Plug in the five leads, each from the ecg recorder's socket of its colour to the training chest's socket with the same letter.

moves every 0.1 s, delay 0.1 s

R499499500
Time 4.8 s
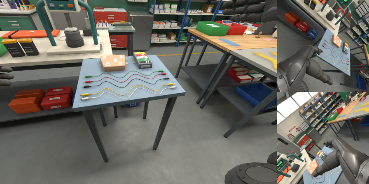C542 R547501332430526567570503571096t515488623i521606624m504606625r487607622l472604602e626533277 L430535299579539547560458433096t515512623i521394624m504394625r487393622l472396602e373568224 E474536

R500497499 L500497499
R500491498e502491494 L500491499e501491497
R501483498e503481489 L500483498e502482494
R501477497501500500500e504473486 L500476498501500500500e503477494
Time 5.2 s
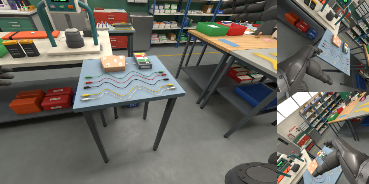C542 R547501333430526567570503572096t515488623i521606624m504606625r487607622l472604602e626532276 L430535300579539547560458432096t515512623i521394624m504394625r487393622l472396602e373567224 E474536

R500473498e503468485 L500473498e503475496
R499474499e502468487 L500474500e503475497
R499477501e501471490 L499477501e503476497
R499480502e502474492 L499480501e503479496
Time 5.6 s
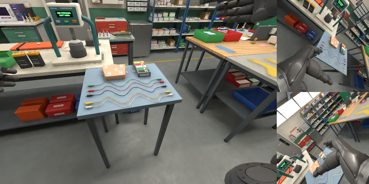C540 R545501337430526567570503572096t515488623i521606624m504606625r487607622l472604602e625531276 L428534304579538547560458432096t515512623i521394624m504394625r487393622l472396602e372568227 E474536

R499479501e502474493 L499480501e503479496
R499477501e501472493 L499478501e503478497
R499477501e501471492 L498478501e502477497
R499480501e501474494 L498480501e502479497
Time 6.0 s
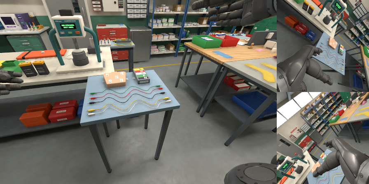C538 R542502341430526567570503572096t515488623i521606624m504606625r487607622l472604602e624528275 L426536308579538547560458432096t515512623i521394624m504394625r487393622l472396602e371568229 E474536

R498480501e501474495 L499480501e502479497
R498480502e501474495 L499481501e502479497
R499482502499500500500e501476496 L499483501e501481496
R499489501e501483498 L498489501499500500500e501487497
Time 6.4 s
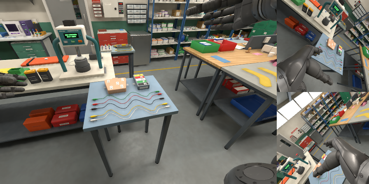C537 R541504344430526567570503572096t515488623i521606624m504606625r487607622l472604602e623527276 L425538310579539547561458432096t515512623i521394624m504394625r487393622l472396602e371570230 E474536

Re501492498
R499499501
hold
hold
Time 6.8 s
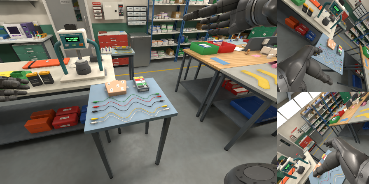C537 R541505345430526566570503572096t515488623i521606624m504606625r487607622l472604602e623528276 L424539311579539547561458433096t515512623i521394624m504394625r487393622l472396602e371571230 E474536

hold
E503502
E522511
E551525
E579538
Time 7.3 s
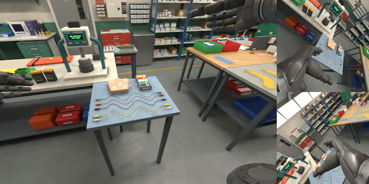C538 R546505343433526570573503568096t515488623i521606624m504606625r487607622l472604602e625527270 L428539315581539543557458430096t515512623i521394624m504394625r487393622l472396602e371570237 E477538

E591544
E580539
E551526
hold
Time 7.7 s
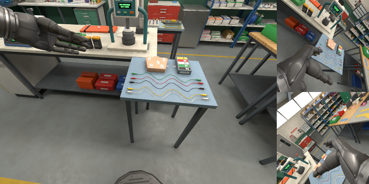C548 R583501322461526588592503539096t515488623i521606624m504606625r487607622l472604602e632523227 L462535336591539512530458414096t515512623i521394624m504394625r487393622l472396602e382566283 E497547

hold
hold
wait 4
Li499500500m500508500r500503501
Li497500500m500530494r500525500l501510505
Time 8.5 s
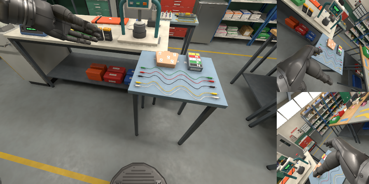C550 R588500318466526590594503534096t515488623i521606624m504606625r487607622l472604602e631523220 L468534338592539507525458413096t515512623i521394624m504394625r487393622l472396602e385566289 E500549

Li495500500m501553474r501555484l504540505
Li495500500m502551453r502559458l507562483
Lm502530457r502538446l506552457
Lm501509475r502513462l503524456
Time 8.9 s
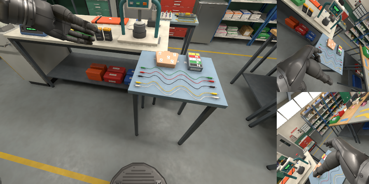C550 R588500318466526590594503534096t515488623i521606624m504606625r487607622l472604602e631523220 L468534338592539507525458413073t515512623i516395624m505453589r489455593l477450598e385566289 E500549

Ll500502473
Lr500499497l500500493
Lr500500499l501500498
Lr500500499l501500498
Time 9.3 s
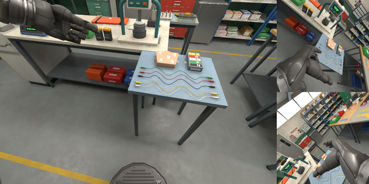C550 R588500318466526590594503534096t515488623i521606624m504606625r487607622l472604602e631523220 L468534338592539507525458413072t515512623i515395624m506456575r490460566l479461561e385566289 E500549

Lr500500499l501500498
Ll500500499
Rm500499500
Ri498500500m500485500r500492501l500499501
Ri496500500m500453485r500462496l502480507
Ri495500500m501445465r502437471l505448498
Rm502458453r502447450l507438471
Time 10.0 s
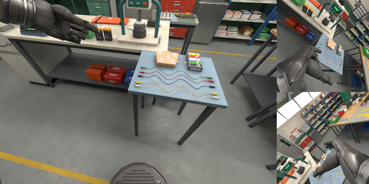C550 R588500318466526590594503534093t515488623i519606624m504586624r487593623l472599605e631523220 L468534338592539507525458413072t515512623i515395624m506456575r490460566l479462560e385566289 E500549

Ri498500500m502482464r502474451l505459452
Rr501495473l502486462
Rl500500482
hold
